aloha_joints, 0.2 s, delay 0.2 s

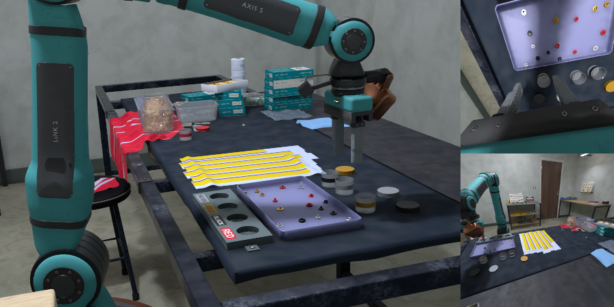R joints 19 0 111 0 69 -16, 608 -183 136, 0 0 -100, 4 100 0, 62. Camera -7 -1170 464, 33 90 -27, 93 -36 -5
[0.324, 0.003, 1.932, 0.001, 1.209, -0.280, 0.56]

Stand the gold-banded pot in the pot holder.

[0.288, 0.111, 1.930, 0.002, 1.103, -0.209, 0.56]
